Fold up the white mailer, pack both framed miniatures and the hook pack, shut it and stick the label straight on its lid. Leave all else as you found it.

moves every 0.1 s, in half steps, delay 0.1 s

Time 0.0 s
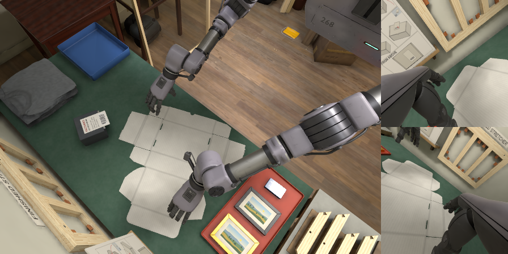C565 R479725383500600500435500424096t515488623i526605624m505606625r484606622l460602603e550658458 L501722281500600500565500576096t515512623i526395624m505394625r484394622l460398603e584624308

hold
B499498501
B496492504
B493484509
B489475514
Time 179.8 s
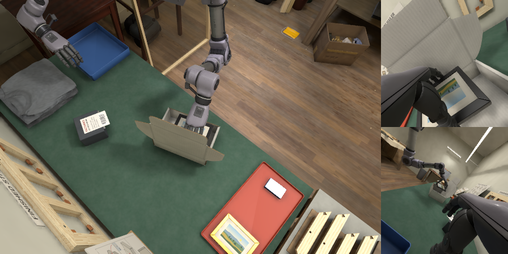C565 R372716433528594480576466445075t515502624i525592625m505592625r485592622l463589609e345682534 L506732357496599490535510593096t517508624i527383617m505383619r483382615l459394600e540724452

hold
hold
L482524496510500497500 B500499500
L461550496517500493500
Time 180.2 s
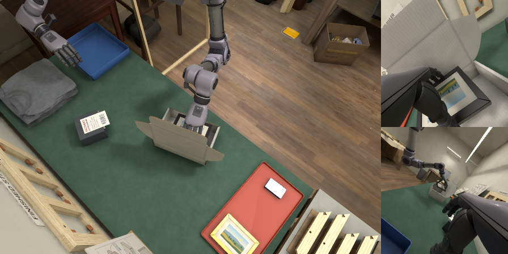C565 R373716433528594480576466445075t515502624i525592625m505592625r485592622l463589609e344682534 L507733357497600492535508593096t516508624i527383617m505383619r483382615l459394600e538724452

L461570496515500494500
L486574499
L504578500
L503576501t501474504i499516506m500510502r499504501
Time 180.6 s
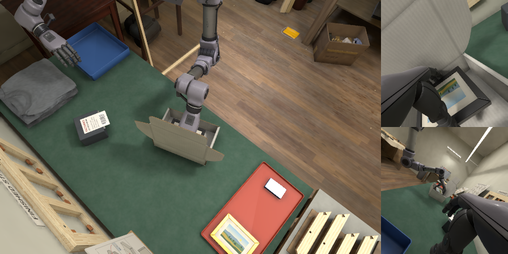C565 R372716433528594480576466445075t515502624i525592625m505592625r485592622l463589609e344682534 L501747357500600499536501593096t516508624i527383617m505383619r483382615l459394600e528725453

L497560499
L498538501
L502516499i499516505r499502501
hold
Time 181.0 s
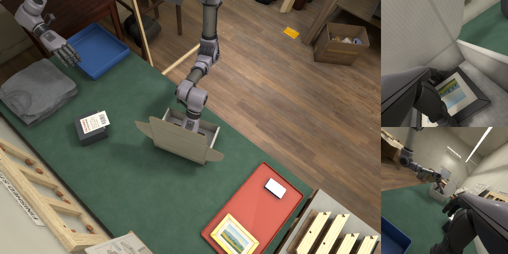C565 R372716433528594480576466445075t515502624i525592625m505592625r485592622l463589609e344682534 L501758357500600499536501593096t516509624i527383618m505383619r483382615l459394600e528726457

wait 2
Li499516506r499503501
L500500500t500483504i500510504m500506502r500502501
Lt500496501i500502501m500501500r500501500
Lt501500500i500500499m500499500r500499500
Lt501500500i500499499m500499499r500499499l500499499
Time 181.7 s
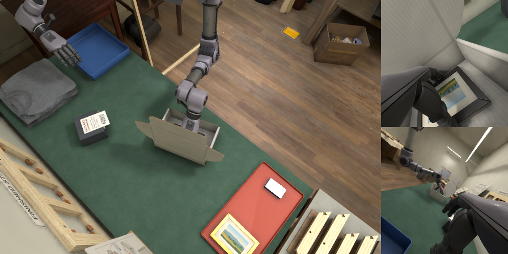C565 R372716433528594480576466445075t515502624i525592625m505592625r485592622l463589609e344682534 L501758357500600499536501593096t516511623i527382617m505382619r483382615l459394600e528726457

Lt500501500i500499499m500499499r500498499l500498499
Lt500499500m500499499l499497498
Lt500500499m500499499r500499499
Ll500498499
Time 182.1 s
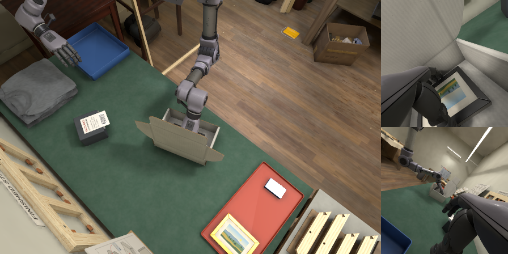C565 R372716433528594480576466445075t515502624i525592625m505592625r485592622l463589609e344682534 L501758357500600499536501593096t517511623i527381616m505381618r483380614l459392599e528726457

L500500500t500499500
Lt500501500
Lt500499501
hold
L500486500m500499499
L500454500
L500424500
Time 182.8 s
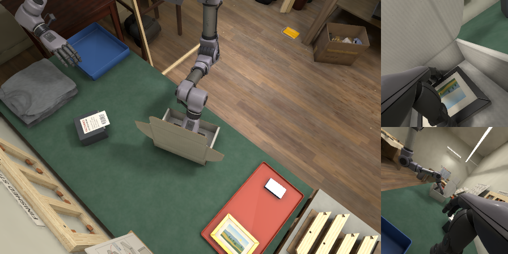C565 R372716433528594480576466445075t515502624i525592625m505592625r485592622l463589609e344682534 L501756357500600499535501593096t517511623i527381616m505381617r482380613l459391599e528726456

L502410499t499504498i500499499m500498499r500499499
L505412502496500502500t499509497l500499499
L516416505487500505500t499509497l500498498
L523432508483500507500t499508497l499497498
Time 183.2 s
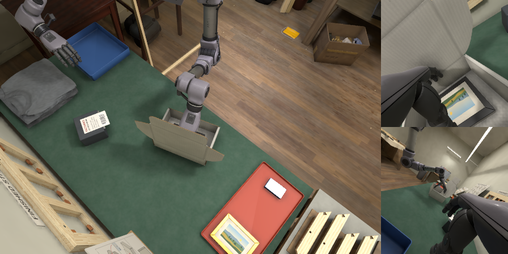C565 R372716433528594480576466445075t515502624i525592625m505592625r485592622l463589609e344682534 L502738357499600496535504593096t516516621i528380615m505379616r482379612l459391598e531725452

L515464508t500507497l499495496
Lt500506497l499495496
Lt500505497
hold
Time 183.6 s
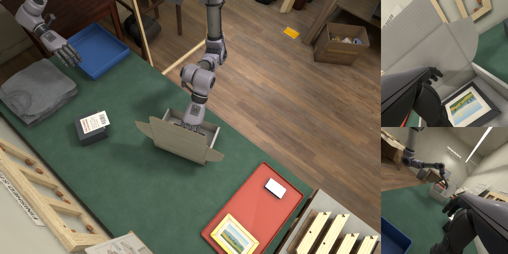C565 R372716433528594480576466445075t515502624i525592625m505592625r485592622l463589609e344682534 L505732358497599490535510593096t515524618i528380615m505379616r482379612l458386594e536725453

Lt500502499 B500502500
B500511500
B500526500
Lt500501500 B500541500
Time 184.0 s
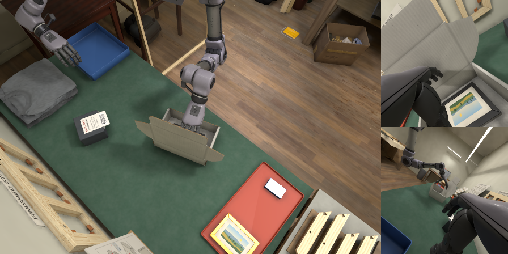C565 R373716433527594480576466445075t515502624i525592625m505592625r485592622l463589609e345682534 L505732358496599490535510593096t515527616i528380615m505379616r482379612l457384593e537725452

B500553501
B500559501
B500562501
B500561500
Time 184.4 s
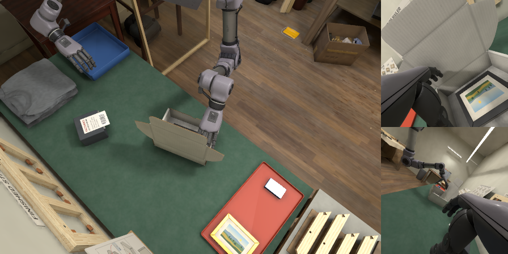C565 R395716424528594480576466445075t515502624i525592625m505592625r485592622l463589609e370682524 L528732349497599490535510593096t515526617i528380615m505379616r482379612l457384593e562725443

B500555500
B500545500
B500532500
B500517500
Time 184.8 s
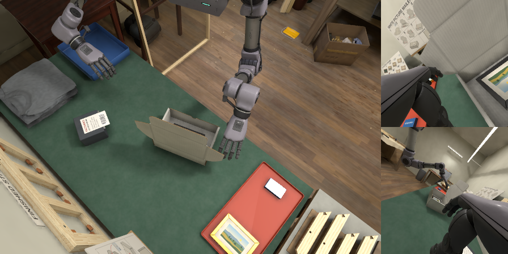C565 R416716416528594480576466445075t515502624i525592625m505592625r485592622l463589609e389682517 L549732341497599490535510593096t515526617i528380615m505379616r482379612l457384593e581724436

B503507500
B511509500
B522519500
B533530500
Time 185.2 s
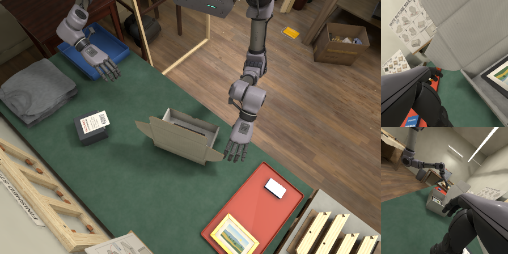C565 R418716413527594480576466445075t515502624i525592625m505592625r485592622l463589609e392682512 L551733339496599491535510593096t515526617i528380615m505379616r482379612l457385593e584725431

B541537500
B545541500
B545542500
B543540500
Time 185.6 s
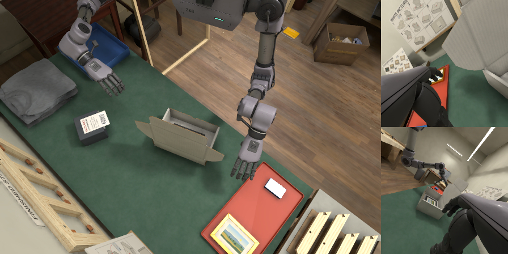C565 R427716391528594480576466445075t515502624i525592625m505592625r485592622l463589609e401682489 L560732316496599490535510593096t515526617i528380615m505379616r482379612l457385593e593725408

B538535500
B531528500
B519518500
B508508500
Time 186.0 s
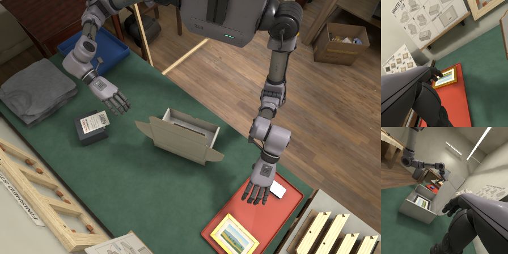C565 R435716371528594480576466445075t515502624i525592625m505592625r485592622l463589609e407682473 L568731297497599490535511593096t515526617i528380615m505379616r482379612l457385593e599724392

hold
hold
hold
hold
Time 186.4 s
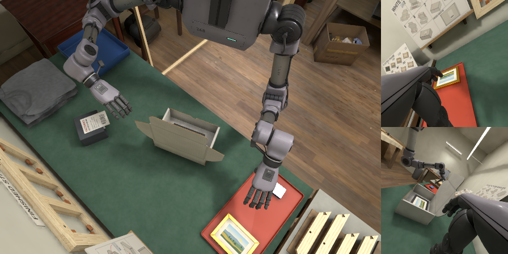C565 R435716371528594480576466445075t515502624i525592625m505592625r485592622l463589609e407682472 L568732297496599490535510593096t515526617i528380615m505379616r482379612l457385593e600724391

hold
hold
L486510460502510499500t500500499m500502501r500501501l500502502
L470520418504520498500t500497500i500503503m500505503r500504503l501504503
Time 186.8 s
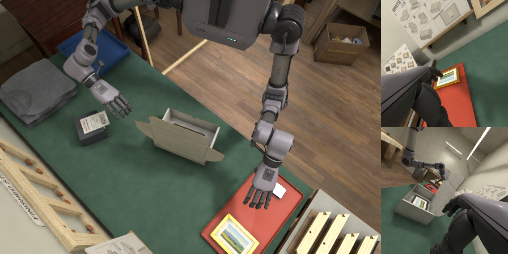C565 R436716371528594480576466445075t515502624i525592625m505592625r485592622l463589609e407682472 L568732296496599490535510593096t515527617i528380615m505379616r482379612l457385593e600724391

L462522395502526499500t500496501
L461524396502526499500t500499500i500501500m500501500
L462526400502526499500t500494502i500503501m500502501r500501501
L462524400501524497500t499500500i500502501m500500501
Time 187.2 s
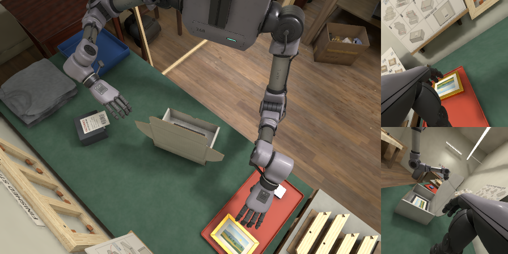C565 R436716371528594480576466445075t515502624i525592625m505592625r485592622l463589609e407682472 L561737276496600494552507585096t515523617i527383617m505383618r483383615l458389596e590717370

L463526397501524497500
L465532405503524496500t500502499
L472556426504520495500
L482572453504512495500
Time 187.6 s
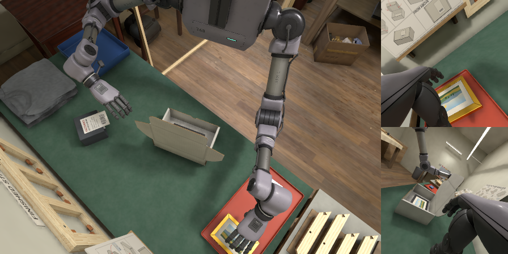C565 R436716371528594480576466445075t515502624i525592625m505592625r485592622l463589609e407682472 L554744256497600497566504575096t515522618i527384618m505383619r483383616l458389596e580703351

L491556480503504496500
L497524495
hold
hold
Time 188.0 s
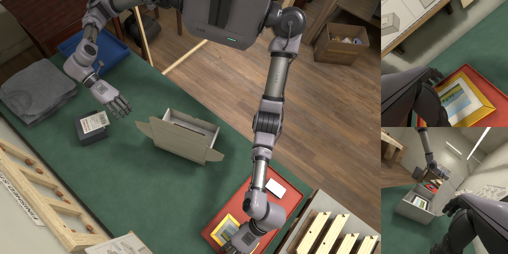C565 R436716371528594480576466445075t515502624i525592625m505592625r485592622l463589609e407682472 L552753251499600500568501573096t515522618i527385618m505383620r483383616l458389596e577699348

hold
hold
L501512502t500502500i500499500m500500499r500499499l500499500
L501522502
L502528504
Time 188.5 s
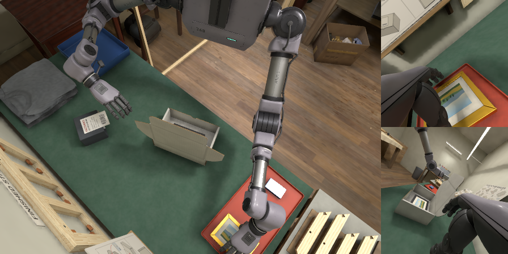C565 R436716371528594480576466445075t515502624i525592625m505592625r485592622l463589609e407682472 L552753251499600499568501573096t515523618i527384618m505383619r483383616l458388596e577699348

L503524501m500499500
L503516501
hold
hold
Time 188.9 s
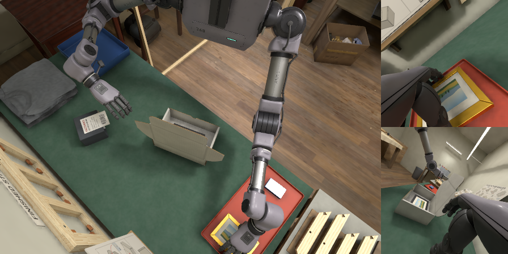C565 R436716371528594480576466445075t515502624i525592625m505592625r485592622l463589609e407682472 L553758252499600499568501573096t515524618i527383618m505382619r483382615l458388596e577699348

hold
Lt500497502
Lt501494503
hold
Lt501492504
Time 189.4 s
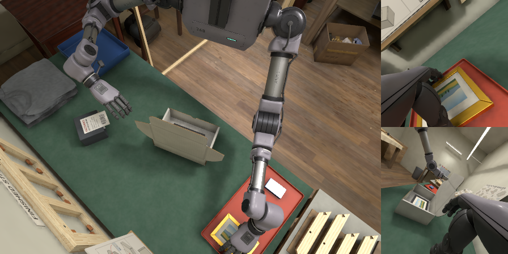C565 R436716371528594480576466445075t515502624i525592625m505592625r485592622l463589609e407682472 L553758252499600499568501573096t516519620i527383618m505382619r483382615l458388596e577699348

Lt501492503
Lt501491503
Lt501491503
Lt501493502i500501500
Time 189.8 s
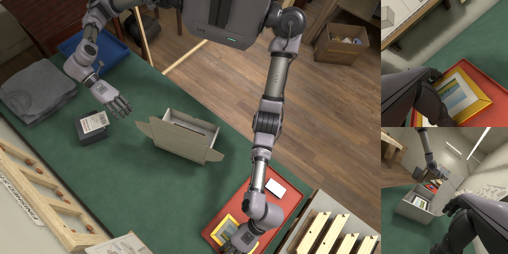C565 R436716371528594480576466445075t515502624i525592625m505592625r485592622l463589609e407682472 L553758252499600499568501573096t516513623i527382618m505382619r483382615l458388596e577699348

Lt500495502i500502501
Li500503501
hold
hold
Lt499500500i500501500m500503501r500502501l500502501
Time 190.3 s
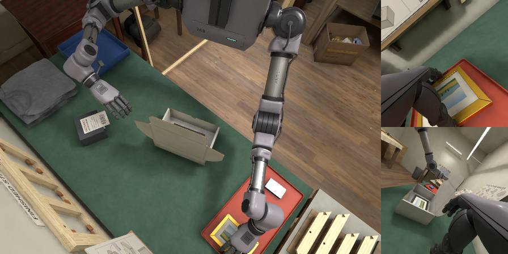C565 R436716371528594480576466445075t515502624i525592625m505592625r485592622l463589609e407682472 L553758252499600499568501573096t516514623i527383617m505383619r483383615l458389597e577699348

Lm500506503r501505503l501505504
Lm500507504r501508505l502507505
Lt499488503i500504502m500501500r499500500l501503502
Lt500476505i500508503m500502499r500501500
Lt500468505i499511504m500504499r500503501
Lt501471505i499512505m500507501r500503501
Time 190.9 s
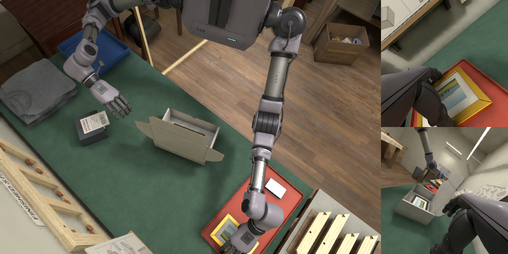C565 R436716371528594480576466445075t515502624i525592625m505592625r485592622l463589609e407682472 L553758252499600499568501573096t516511623i527384617m505384619r483384616l459393600e577699348

Lt501473505r500504501
Li499513505
hold
L500500500r500503501
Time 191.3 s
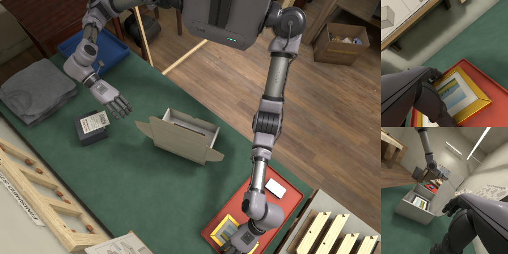C565 R436716371528594480576466445075t515502624i525592625m505592625r485592622l463589609e407682472 L553758252499600500568501573096t515511623i527383618m505383619r483383616l459393600e577699348

L498490501
L498474501
L503440505496500502500
L509416518494498506500
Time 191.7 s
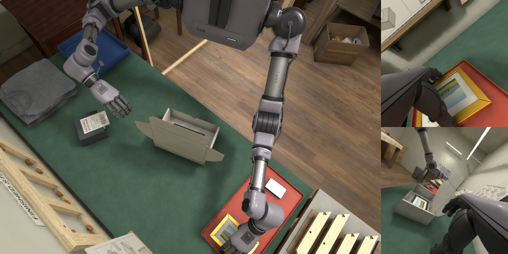C565 R436716371528594480576466445075t515502624i525592625m505592625r485592622l463589609e407682472 L553756252499600500568501573096t516511623i527383618m505383619r483383615l459393600e578700348

L524426549494492506500
L535456583497488504500
L541476603498486501500t502474505r500503501
L541484603498486501500
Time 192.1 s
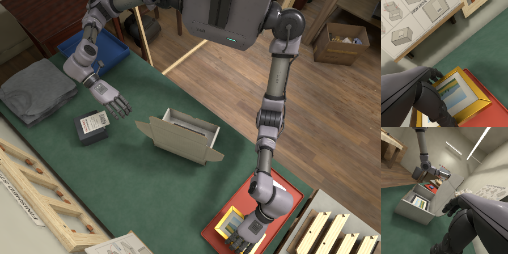C565 R436716371528594480576466445075t515502624i525592625m505592625r485592622l463589609e407682472 L558742264497600495563506577096t516510623i527383618m505383619r483383615l459393600e589714364

L543484602499484503500
L544486604501484502500
L544488604501486502500t499485500i500507502m500505502r500502501l501502502
L543488602501486502500i500504502
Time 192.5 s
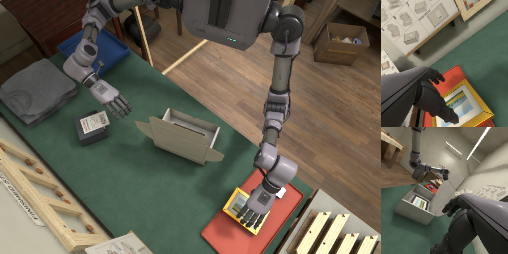C565 R436716371528594480576466445075t515502624i525592625m505592625r485592622l463589609e407682472 L566738285496600493554508584078t517486628i526396622m505390621r483386616l459393600e603721383

L543488602501484502500t498522496i499508503m500496501
L543488602500484500500t499522497m500498502r500503503l501504503
L544488604498484501500t499516497m500503503r501507505l501506503
L545486605498484501500m500509503r501510504l502507504
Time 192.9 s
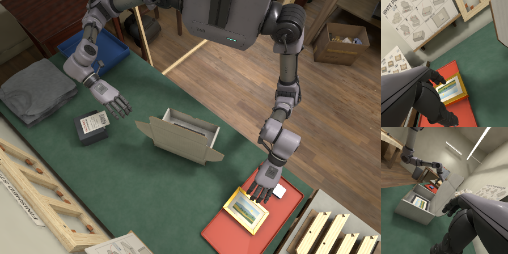C565 R436716371528594480576466445075t515502624i525592625m505592625r485592622l463589609e407682472 L574735304496600492546509588086t515498626i525403625m505389623r483387618l460396602e616721397

L544486604499486503500i500501500m500511501r501511502l501507503
L539486595501486502500m500506500r501510501
L526492561m500505500r501505500l501503501
Lt500497500i500501500m500502500r500505500l500501501
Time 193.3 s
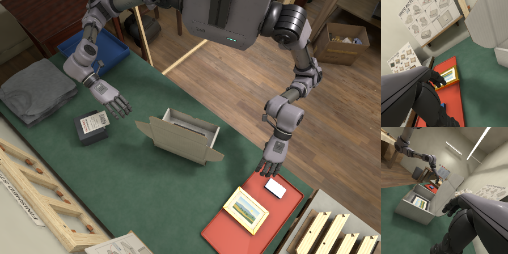C565 R436716371528594480576466445075t515502624i525592625m505592625r485592622l463589609e407682472 L583732327497599490535510593083t515501624i525406625m505400625r485402622l462405606e642707418

Lt500500501i500499500m500504500l501502501
L499500498500500500500t500501500i500499500
Ll500500501
hold
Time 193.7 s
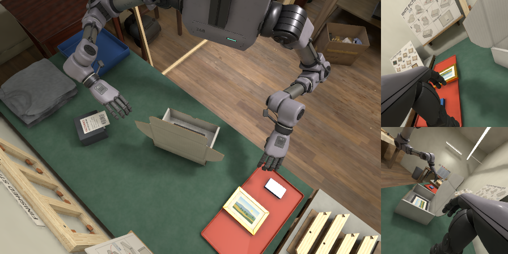C565 R436716371528594480576466445075t515502624i525592625m505592625r485592622l463589609e407682472 L583732328496599490535511593082t515501625i525405625m505404625r485405622l462408608e643706418

L496502493500502500500t500502500i500498500m500498500r500497500l499497499
L486508462503508501500t500506500i501494500m500494500r499494500l499495498
L476514429503514501500t500508499m500491500r499492500l498493496
L467516409503518501500t500509498i501491498m500490499r499491499
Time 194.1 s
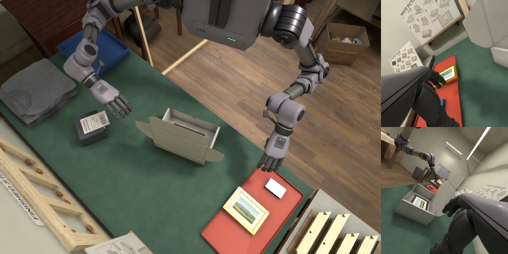C565 R436716371528594480576466445075t515502624i525592625m505592625r485592622l463589609e407682472 L583733325496600491537510592087t515504624i525402625m505402625r485402622l462404607e641708415

L465516410504518500500t500510496i501490496m500490497r499490497l499494497
L466516411505518502500t500513494i501489494m500490495r499489495l498490494
L467516409504520503500t500511495i501490494m500490495r499490495l497486491
L470518410503518501500r499493496
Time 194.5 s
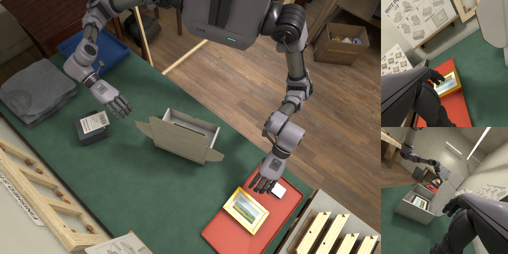C565 R436716371528594480576466445075t515502624i525592625m505592625r485592622l463589609e407682472 L576736306494600495549507587096t515517621i526390622m505389622r483389619l460398603e624718398

L470518410503518501500
L466520411503518501500
L469526417504518500500
L479550439505512497500
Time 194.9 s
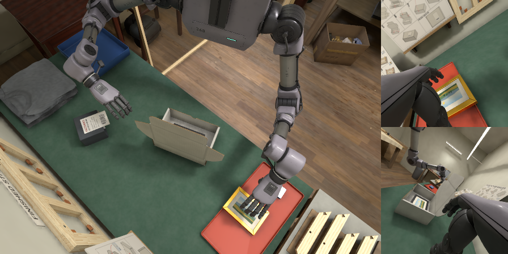C565 R436716371528594480576466445075t515502624i525592625m505592625r485592622l463589609e407682472 L569741286493600499561505579096t515524618i527384618m505383619r483382615l458388596e606718376

L487566464504506495500
L496554488503502496500
L499524498
hold
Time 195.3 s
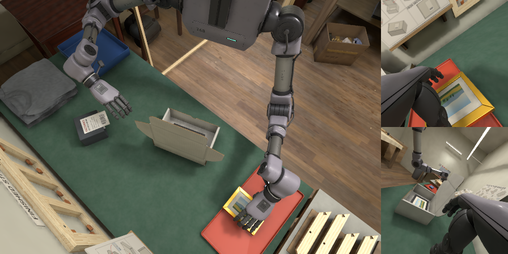C565 R436716371528594480576466445075t515502624i525592625m505592625r485592622l463589609e407682472 L566751279495600503565501576096t515524618i527384618m505383619r483382615l458388596e600717372

L502500499
hold
hold
hold
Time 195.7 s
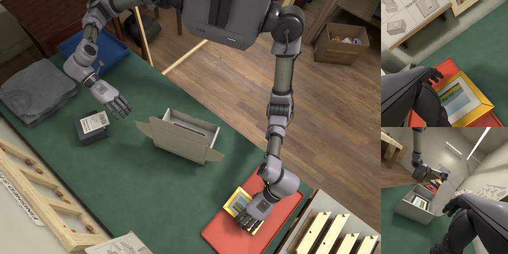C565 R436716371528594480576466445075t515502624i525592625m505592625r485592622l463589609e407682472 L566751279495600503565501576096t515524618i527384618m505383619r483382615l458388596e600717373

hold
L500512500
L500524500
L498532501
L500528500
